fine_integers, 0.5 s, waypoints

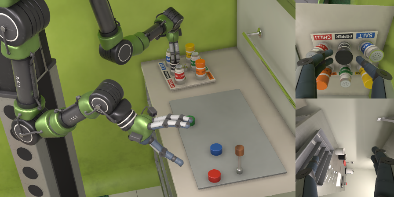R 532 -257 405, 98 -6 -20, 20 -2 98, 126, tips 0 -75 146, 12 74 147, -12 74 147. L 230 678 107, 0 0 -100, -39 92 0, 56, tips 0 37 146, 12 -36 147, -12 -36 146. Base. Camera 836 -1209 1246, -31 76 -57, 95 31 -10
53177,-25697,40482,13962,13033,10634,12610,0,-7486,14558,1152,7367,14672,-1151,7367,14672,23049,67848,10654,-6205,30764,-7,5570,0,3671,14557,1151,-3645,14676,-1152,-3574,14610,0,0,0

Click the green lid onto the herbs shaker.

53148,-25746,40453,13949,13025,10646,12610,0,-7483,14560,1151,7360,14675,-1151,7360,14675,27239,58340,13645,-3622,31180,78,5574,0,3660,14564,1151,-3629,14685,-1151,-3612,14614,8,24,-1
